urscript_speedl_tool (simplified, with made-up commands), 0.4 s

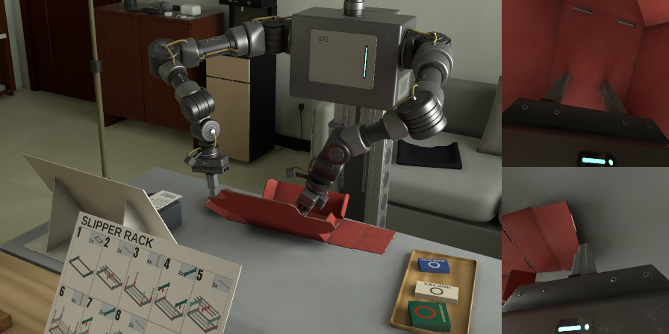R -111 889 1898, 11 99 -6, -89 13 44, 0. L 144 907 1751, -37 91 18, 44 0 90, 60. Base. Camera 1684, 0 39 92, 100 -1 0

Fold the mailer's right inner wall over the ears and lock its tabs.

right: speedl(in_tool([0.001, -0.019, -0.024, 0.20, 0.00, -0.01]), a=5)
right: rq_move(254)
left: speedl(in_tool([0.000, 0.000, 0.000, 0.00, 0.00, 0.00]), a=5)
left: rq_move(115)
set_base([0.000, 0.000, 0.000])
